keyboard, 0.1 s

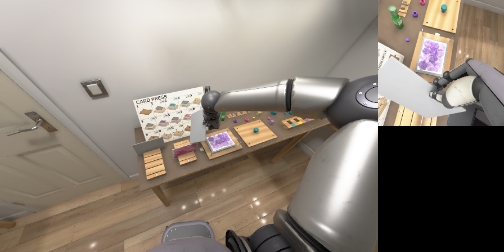R 76 437 397, -47 79 39, 85 52 -4, 0, tips 12 33 104, 21 42 106, 8 45 105, -8 36 47. Base. Head -5 49. Camera 1496, 0 75 66, 100 0 0

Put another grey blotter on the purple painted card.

> d18 f13 w5 k1 e8 j3
